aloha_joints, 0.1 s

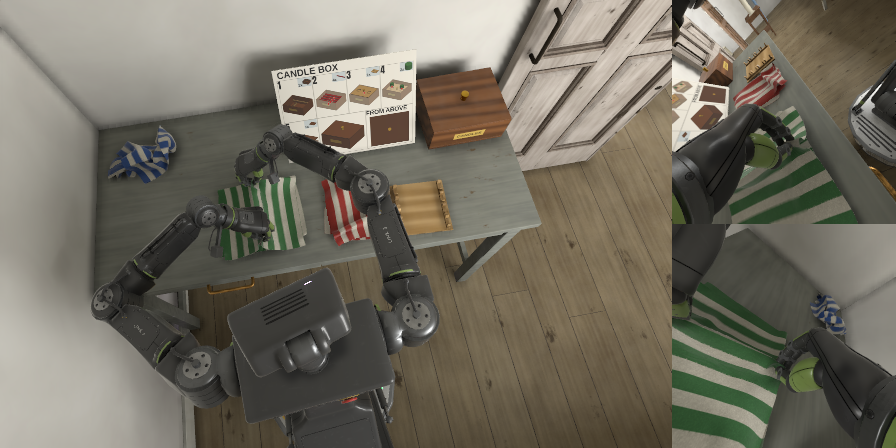R joints 87 4 -96 47 118 -55 -46, 591 69 889, 0 0 -100, 19 98 0, 0, tips 17 45 122, 23 59 126, 6 58 125, -10 43 56, -22 42 51. L joints 66 44 -69 107 97 -68 -38, 409 82 890, 0 -1 -100, 8 100 -1, 0, tips 16 -44 122, 24 -56 125, 6 -54 123, -10 -43 56, -22 -42 51. Torso joints 381. Base. Camera -54 -41 2052, 36 -8 -93, -25 -97 -2
[1.154, 0.763, -1.207, 1.870, 1.696, -1.187, -0.669, 0.00, 0.016, -0.044, 0.122, 0.024, -0.056, 0.125, 0.006, -0.054, 0.123, -0.010, -0.043, 0.056, -0.022, -0.042, 0.051, 1.519, 0.069, -1.683, 0.820, 2.060, -0.956, -0.802, 0.00, 0.017, 0.045, 0.122, 0.023, 0.059, 0.126, 0.006, 0.058, 0.125, -0.010, 0.043, 0.056, -0.022, 0.042, 0.051, 0.381, 0.000, 0.000, 0.000]

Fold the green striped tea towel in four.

[1.178, 0.767, -1.192, 1.888, 1.713, -1.209, -0.642, 0.00, 0.018, -0.064, 0.112, 0.021, -0.043, 0.120, 0.005, -0.046, 0.119, -0.010, -0.043, 0.055, -0.022, -0.042, 0.051, 1.544, 0.082, -1.674, 0.847, 2.056, -0.971, -0.775, 0.00, 0.018, 0.065, 0.113, 0.021, 0.045, 0.120, 0.005, 0.045, 0.119, -0.011, 0.043, 0.056, -0.021, 0.041, 0.052, 0.381, 0.000, 0.000, 0.000]
